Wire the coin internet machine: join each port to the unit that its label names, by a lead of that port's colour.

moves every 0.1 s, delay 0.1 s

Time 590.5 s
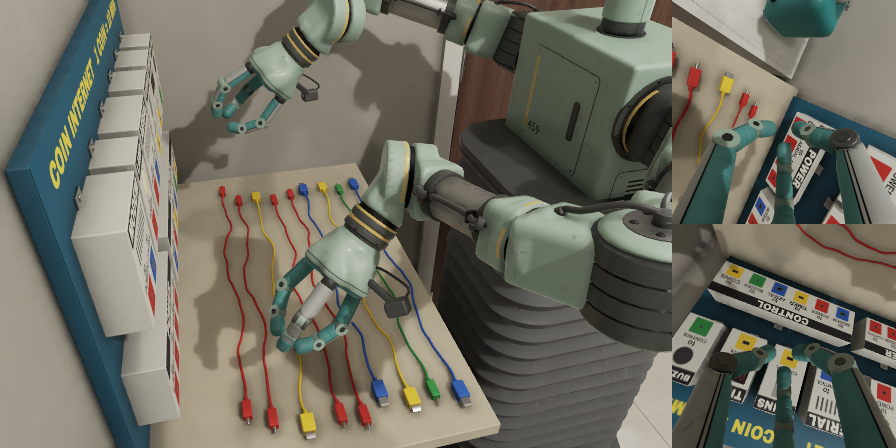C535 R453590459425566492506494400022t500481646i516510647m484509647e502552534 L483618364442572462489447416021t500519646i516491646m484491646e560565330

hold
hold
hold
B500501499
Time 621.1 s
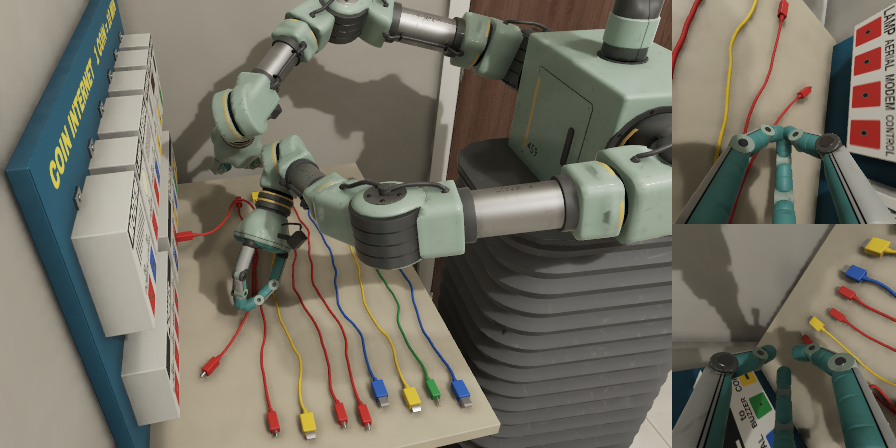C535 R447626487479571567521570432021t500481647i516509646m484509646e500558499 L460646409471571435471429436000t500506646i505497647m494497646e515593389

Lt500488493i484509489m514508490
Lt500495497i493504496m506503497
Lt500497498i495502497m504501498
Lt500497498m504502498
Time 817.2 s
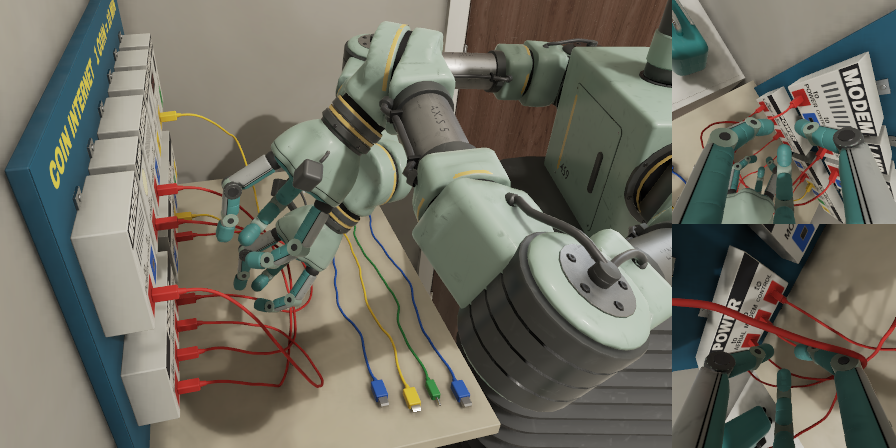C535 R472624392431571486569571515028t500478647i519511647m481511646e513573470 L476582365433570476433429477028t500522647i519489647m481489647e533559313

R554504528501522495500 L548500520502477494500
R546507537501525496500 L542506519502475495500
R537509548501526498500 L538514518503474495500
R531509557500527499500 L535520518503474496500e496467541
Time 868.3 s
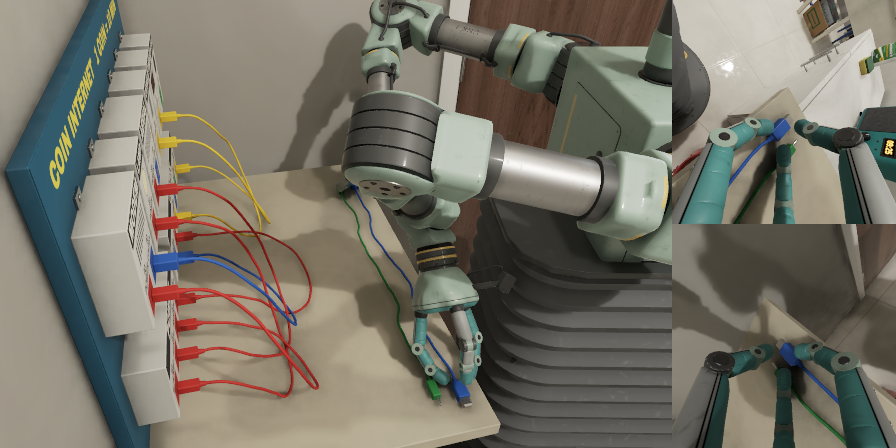C535 R507651512483571569516571431028t500478647i519511646m481511647e528570528 L541651376517571431517429431028t500522647i519489647m481489647e513558372

R508503502500499500500 L511505499
R509504502 L513505501
R511504502 L510506501
R511504502m500501500 L507506500t500495500i496502500m503501501
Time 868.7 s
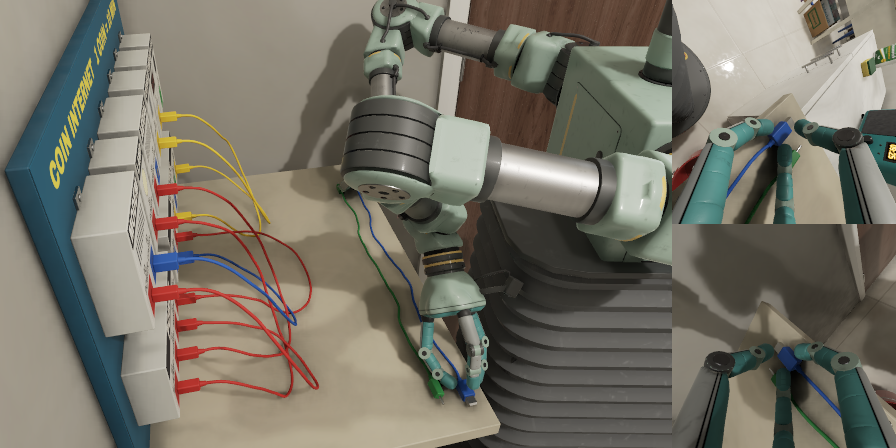C535 R509652513482571568517571431028t500478647i519511646m481509646e529571530 L544653376516571431517429431027t500522647i519489647m482491646e513560373

R509505501 L502507499t500494500i495503500m504501501
R505505501t500504500i497498500m503501501 L499506499t500494500i495503500m504502500
R502505500t500505500i496498500m504500501 L499505499t500494500i495502500m505502500
R500505499t500505500i496498500 Lt500494500i499498500m501498500
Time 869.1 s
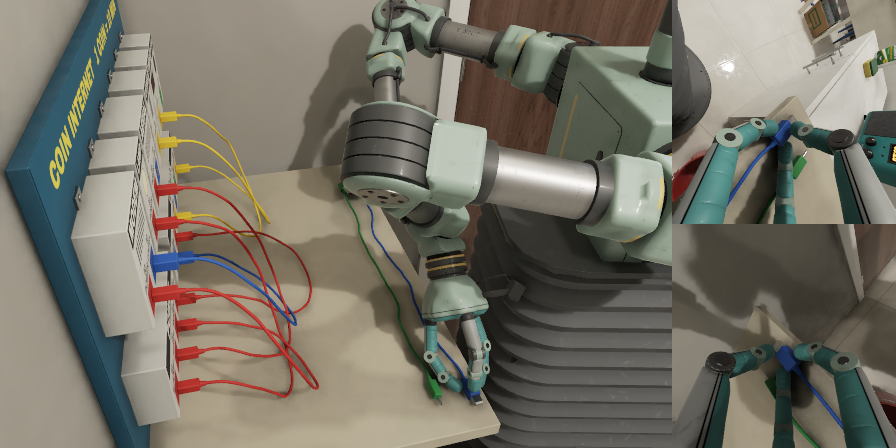C535 R511654514483571568517571431024t500480647i518510646m483509647e529572531 L545655376516571431517429431017t500516647i516494647m485494647e512562374

R500504498t500505500i496499500m505498500 Lt500494500m500497500
Rt500505500i500502500m500502500 Lt500499499i496497499m502498499
Rt500505500 Lt500495497i490501497m509502497
Rt500505500 Lt500490494i484505493m515506493
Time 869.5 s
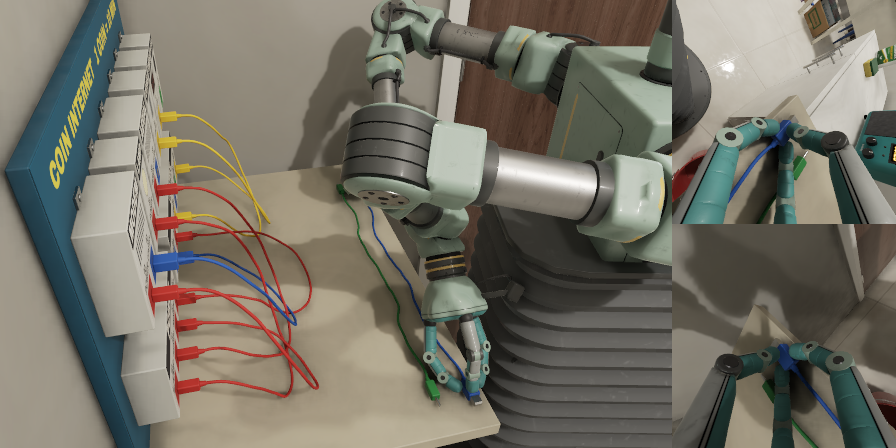C535 R511655514483571569517571431015t500487647i517506646m485505646e529573530 L544655376516571431517429431014t500512647i516495646m485494646e512562374

Rt500501499i498503500m502502500 Lt500487493i481507491m518507491
Rt500505497i492500498m508498497
Rt500509494i486496494m514495493
Rt500512494i483494492m516493492 Lt500489494
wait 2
R501487494500497500500i484495492m515495492 L498489503501502500500e502493500
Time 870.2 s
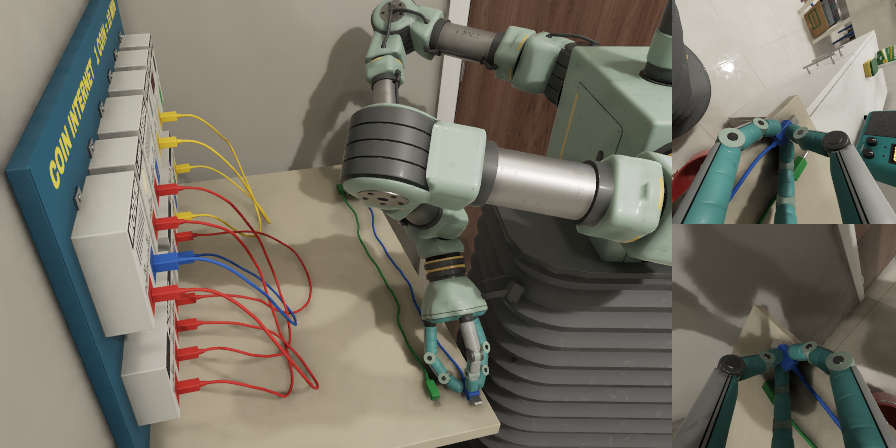C535 R511655514483571569517571432011t500489645i516505645m487504645e529573530 L544655376517570431517429432011t500511646i515496646m486496645e512563374

R499474489500493500500 L495476507501505500500e504480500
R495464487501486500500t500509495i483495492 L487462509501512500500i481506490m518506491
R490462486502480501500t500507496m516494491 L480454509501517500500t500494497i480506489m519506490
R486468486502476501500e507490507 L473454513501522500500
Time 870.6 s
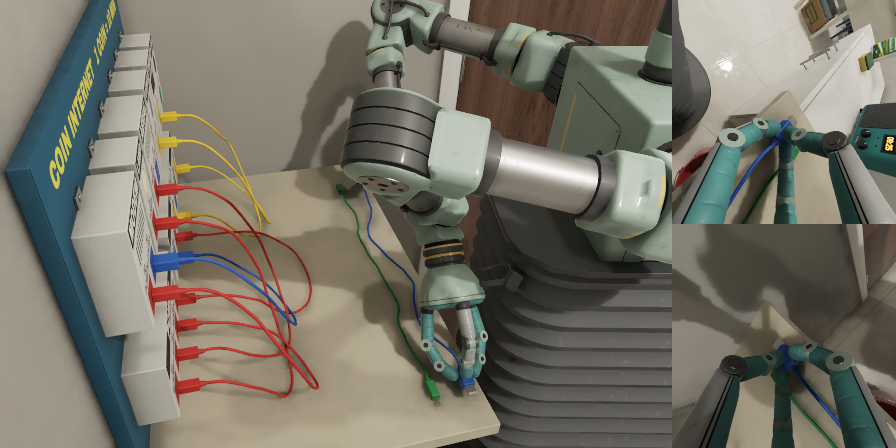C535 R510649511477570567522571433009t500493644i516505645m487505645e529569530 L542649378513571431513430430009t500507644i515496646m486495646e513558374

R482475484502474501500e507500509 L467457518501524500500
R479480481502473501500e507507512 L463460523501526500500
R477483479502472501500t500505497i482495491m517494491 L460461527501526500500i480505490m520506490
R477483477501472501500 L460460529500526500500
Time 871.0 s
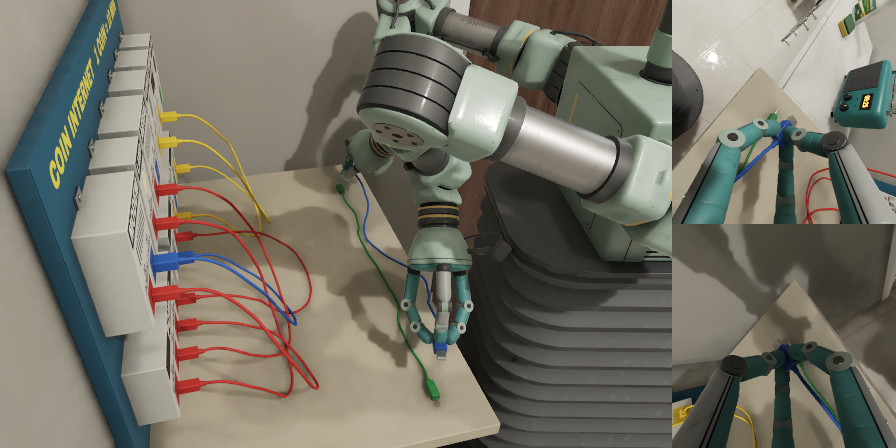C535 R504641507460569560539572443009t500493644i516505645m487505645e531567532 L532636383496572431495431428009t500507644i515496646m486495646e517546376

R477483476501472501500m517495491 L460459531499526501500t500495498m520505490
R478483475501472501500 L461458532497526501500
R478484475501472502500 L462457533497526502500e511482508
R479484475501472502500t500505498i481495491 L461457533496526502500e509485506
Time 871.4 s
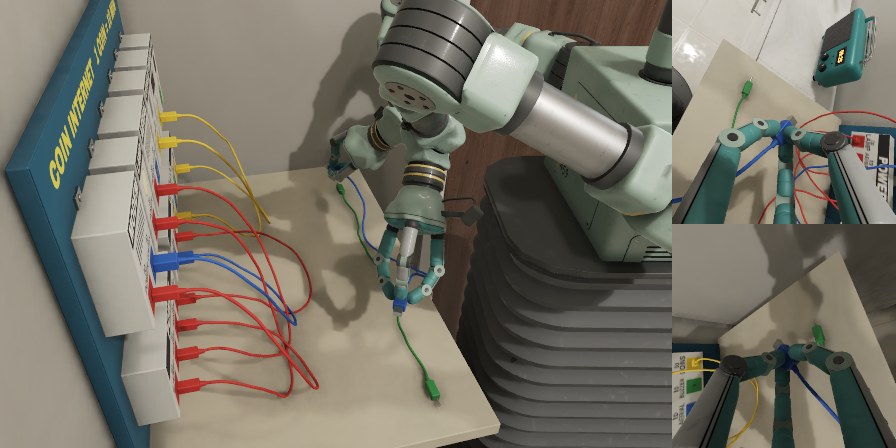C535 R496637499444568547553573457009t500493644i516506645m487505645e533570536 L519624393477571434476430433009t500507644i515495646m486495646e521537379

R479484474501472502500m518495490 L460457533496526503500e507489503
R479484472501472501500i481495490 L457457533496525503500i479505489m520505489e504493501
R479485471500472501500 L454458533496525503500t500496498i479504489
R479486470500472502500t500504498i481496491 L451458532497525503500
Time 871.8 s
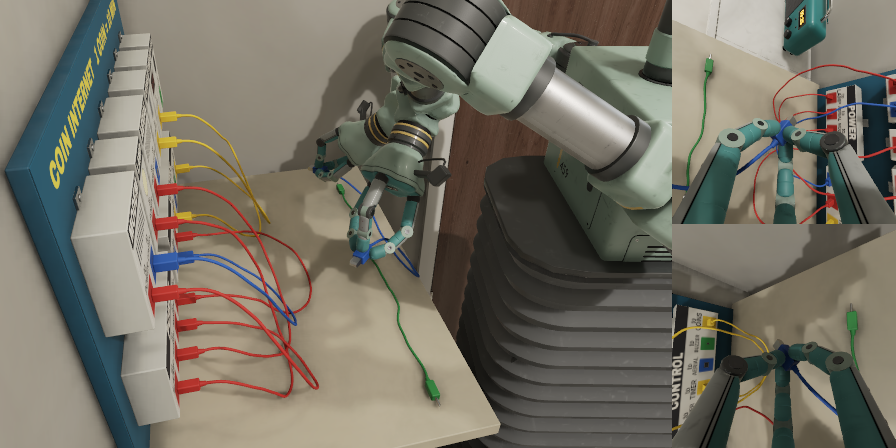C535 R489633491432567530562574474009t500493644i516506646m487505645e537574540 L506612403459568439461427444009t500507644i515495646m486495646e524533381

R479487470500471502500 L450459531498525503500
R476489470500471503500m518496491 L449460531499525503500m520504489
R472491470501471503500 L448461531499526502500e484526483
R461494472500472503500m518496490 L447463531499526502500m521504489e481535484
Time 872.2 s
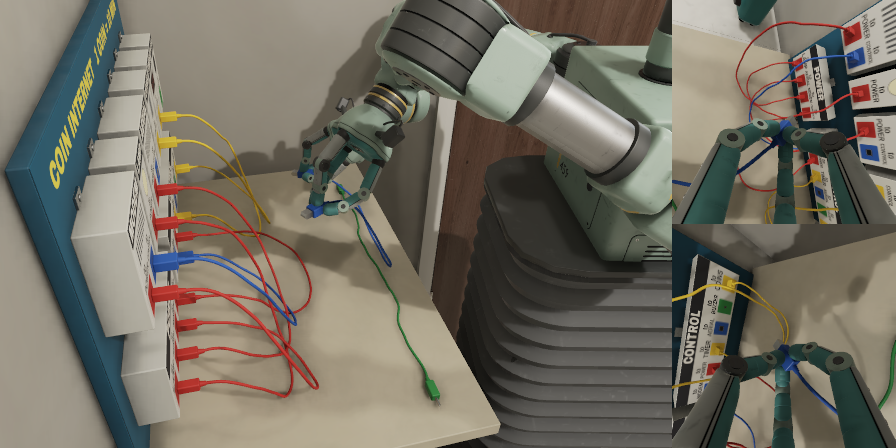C535 R482629482426566509566575492009t500493644i516506646m487505646e540576543 L490600413443566451450424457009t500507644i515495646m486494646e523534378

R450496474500473503500i481496490 L445465531499526503500t500497499e478544485
R439498478500477503500 L443471530499526503500i478504489e476555489
R431500481500483503500t500503498 L440478527499525503500e475566493
R429503485500488503500 L440490519499522503500
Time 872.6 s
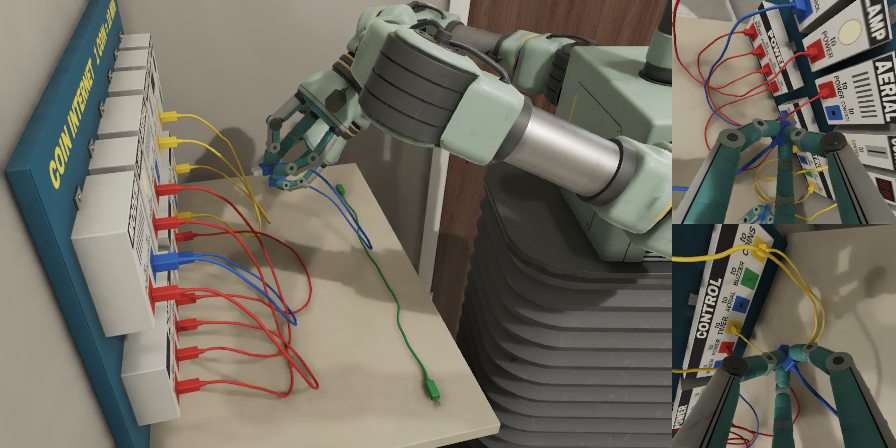C535 R467629474424564489564577509009t500493644i516506646m487506646e540578544 L473590424431564467442423473009t500507645i515495647m487494646e518544374

R430506487 L441501510500518502500t500498499i478504488
R437508489500495502500t500503499 L446509501500512502500
R445509490m519496490 L453513496
R455508492 L462512493500504502500
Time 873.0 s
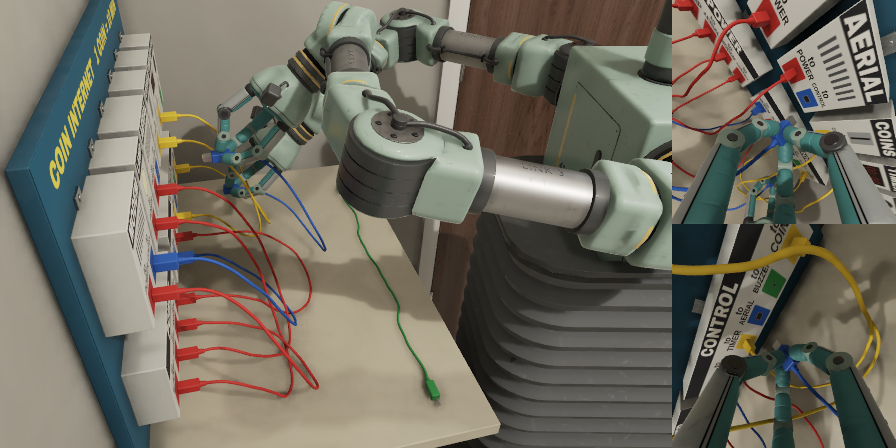C535 R446631470424563482561578515010t500492644i516506646m487506646e533580537 L455590428425563480439423484009t500507645i515495647m486494646e512563372

R465505493 L471510493m522504488
R477502494t500502499 L482506495
Ri480496490
L497500498i477504488
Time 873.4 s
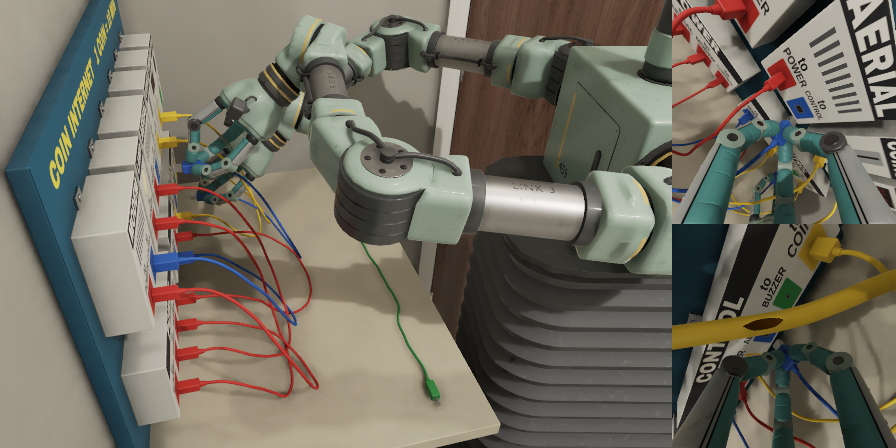C535 R435633468424563482561578515010t500492644i516506646m487506646e528581530 L445593426424562481439422485009t500507645i515495647m487494646e511572372

Rm519497490
R501499499 Lt500499499
hold
hold
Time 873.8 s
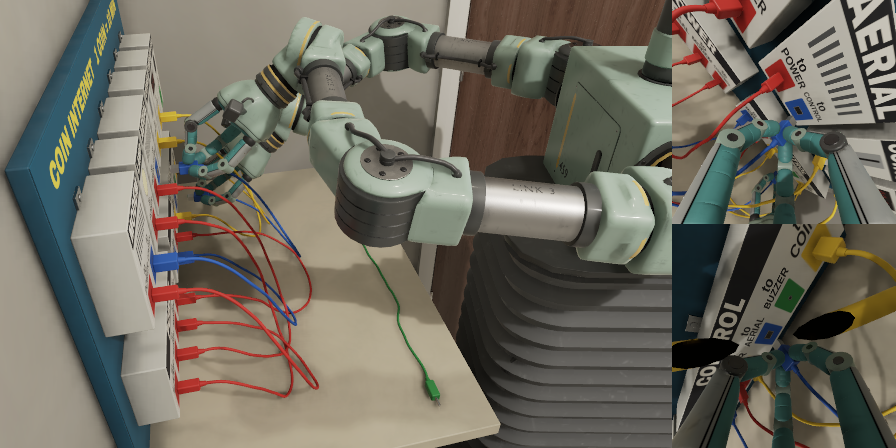C535 R435633468424562482561578515010t500492644i516506646m487506646e527581529 L445593426424562481440422485009t500507645i515495647m487494646e511572372

hold
Ri480497489
L503498498
Rt500501499
hold
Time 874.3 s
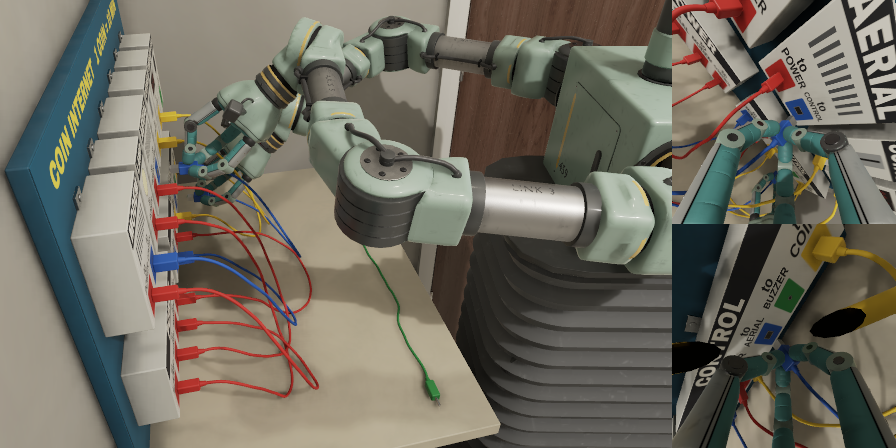C535 R435633468424562482561578515010t500493644i516506645m487506646e527581529 L445593426424562481440422485009t500508644i515495647m487494646e511572372

hold
hold
R497499498500495499500m520497489 L499499498500500498500
R492499497500491498500 L495499497501499497500
R489498496 L492499497
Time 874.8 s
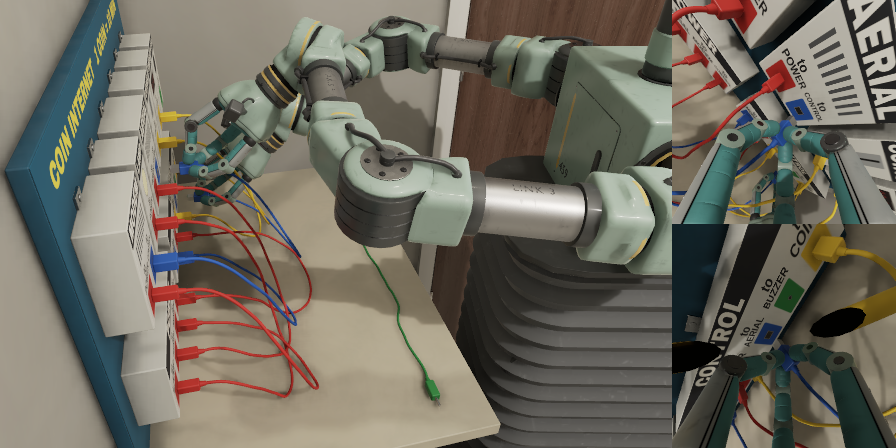C535 R434633468424563481561578515010t500492644i516506645m487506646e527581529 L445593426424562481440422485009t500508644i515495647m487494646e511572372

R489497496 L491499496
R491497496 L492498496500500499500
R492497496 L493498497
R493498497 L494498497
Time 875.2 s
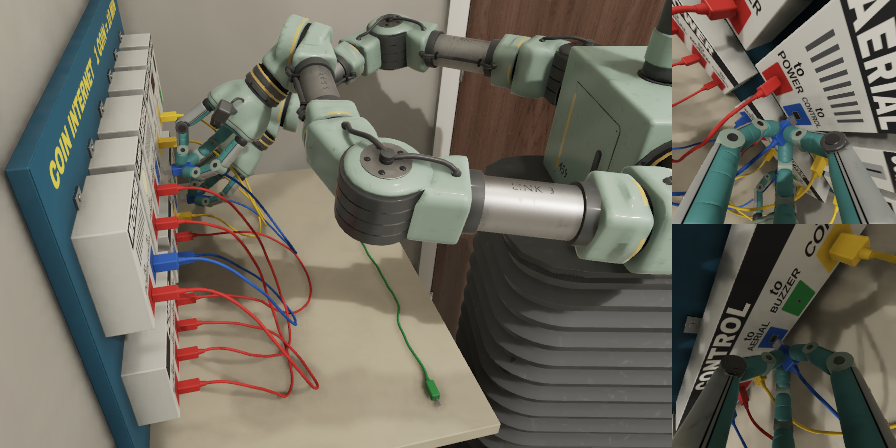C535 R431633467427564476561577520010t500492644i516506645m487506645e526580527 L442593425426564481438423484009t500508644i515495647m487494646e511572373

R494498498 L495499497
R494499498 L495499496
R495498498t500508496i484494493m515493492 L496500496
Rt500507496i485494493 L497499496
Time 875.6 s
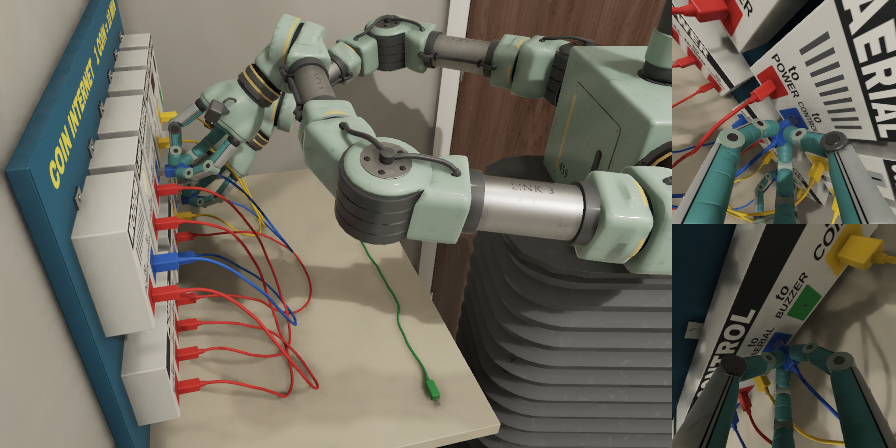C535 R429633466427564476561577520010t500492644i515506645m487506645e525580525 L440593425426565481437424485009t500507644i515495647m487494646e511572373

hold
R498499498t500504498i483494492m516492491
hold
hold
